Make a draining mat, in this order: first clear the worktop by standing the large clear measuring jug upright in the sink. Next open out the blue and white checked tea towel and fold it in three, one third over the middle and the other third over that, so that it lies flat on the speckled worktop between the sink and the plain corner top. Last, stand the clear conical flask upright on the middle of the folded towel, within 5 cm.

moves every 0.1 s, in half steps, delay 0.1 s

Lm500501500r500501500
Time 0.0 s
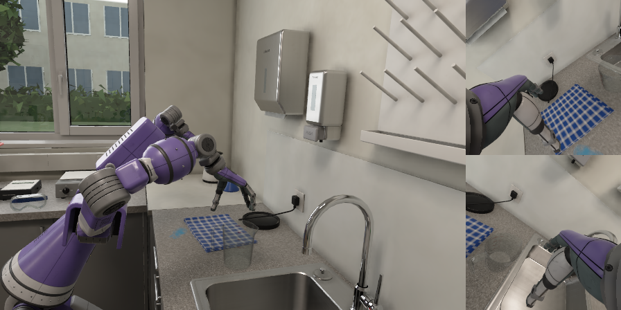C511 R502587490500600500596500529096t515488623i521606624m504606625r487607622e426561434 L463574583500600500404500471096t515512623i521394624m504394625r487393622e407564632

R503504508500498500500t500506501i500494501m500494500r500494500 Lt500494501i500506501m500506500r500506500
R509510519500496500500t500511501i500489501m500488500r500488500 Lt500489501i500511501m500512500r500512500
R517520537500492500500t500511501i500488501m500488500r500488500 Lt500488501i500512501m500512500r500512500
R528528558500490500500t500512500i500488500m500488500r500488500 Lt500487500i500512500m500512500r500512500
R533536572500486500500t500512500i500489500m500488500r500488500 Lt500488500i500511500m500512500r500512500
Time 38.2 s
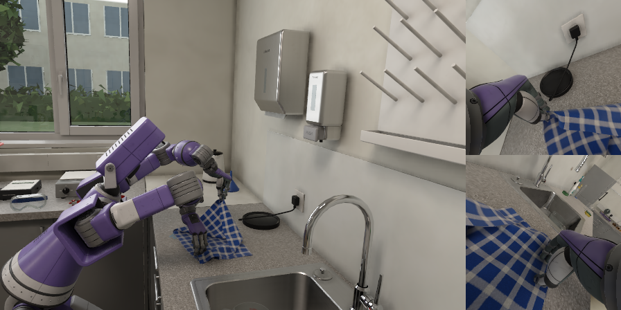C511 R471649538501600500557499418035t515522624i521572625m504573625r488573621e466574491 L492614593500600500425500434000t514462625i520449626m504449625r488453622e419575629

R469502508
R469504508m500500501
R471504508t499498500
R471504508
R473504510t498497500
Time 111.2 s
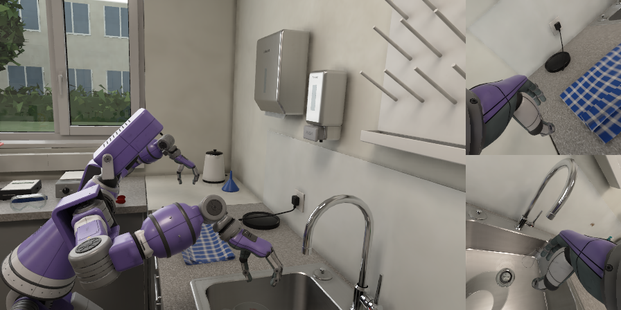C511 R523617441517598496596482477050t515514625i521579626m504579626r488580621e427598417 L446612640501600500401501488050t515486625i521420625m504421625r488420621e360601659

Re510526505 Le526530502
R500502500e510524505 Le526528502
Re508520505 Le522524502
Re508516503 Le520520501
L500502500
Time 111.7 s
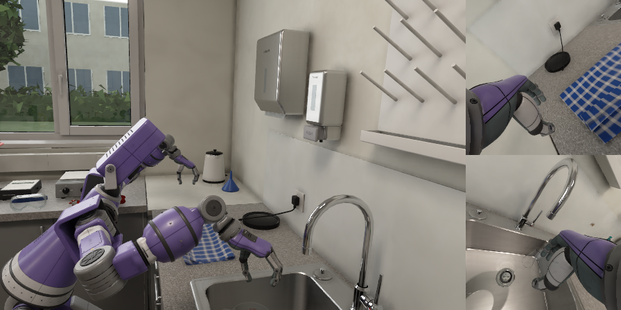C511 R523617441517598496596482477050t515514625i521579626m504579626r488580621e429604418 L446612640501600500401501489050t515486625i521420625m504421625r488420621e366609659

R500502500e506512502 L502502500500500502500e512512501
Re506512502 L500502500e510510499
Le508510501
hold
hold
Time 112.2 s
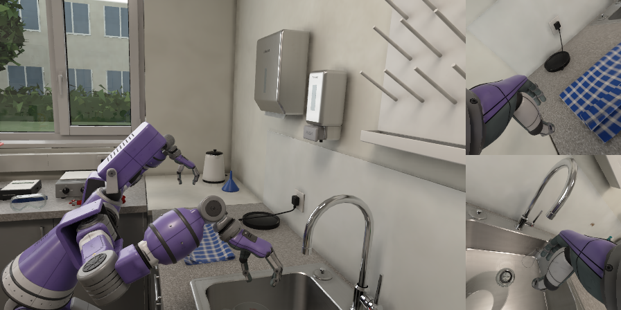C511 R523617441517598496596483477050t515514625i521579626m504579626r488580621e430607419 L446612640500600500401500489050t515486625i521420625m504421625r488420621e369612659

R496504506500494500500t500505500i500496500m500496500r500497500
R491506511500488498500t500507500i500495500m500494500r500491500 L502502500
R483508519500480496500i500494500r500490500
R476510526502472494500t500505500i500494500m500494500r500495500
R470510532502466494500t500504500i500495500r500497500
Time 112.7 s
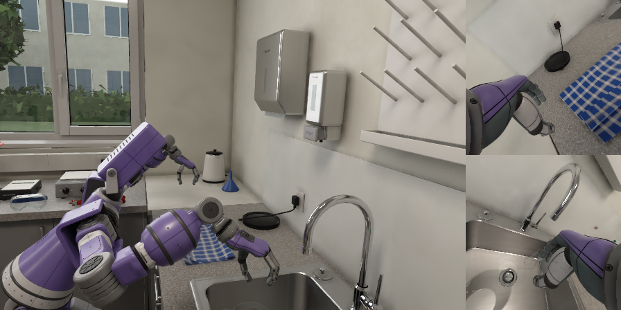C511 R521618443519598497597481485039t515520625i521575626m504574626r488573622e428608417 L446612640500600500401500488050t515486625i521420625m504421625r488420621e369612659

R468512534503464492500m500499499
R470512534503462492500t500510498i500494499m500497499
R470512534502464494500t500501500i500499500m500499500
R470512534502464494500
R470512534503464492500
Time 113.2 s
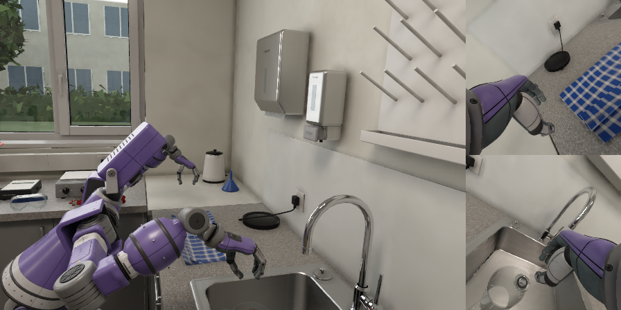C511 R514621452524597506596475516025t515528624i521567625m504569625r488570621e419612414 L446612640500600500401500488050t515486625i521420625m504421625r488420621e369612659

R470512534505462492500
R470512534504462494500
R472512532502464494500
R472512534502464494500e486512499
R470512534503462492500e486514499
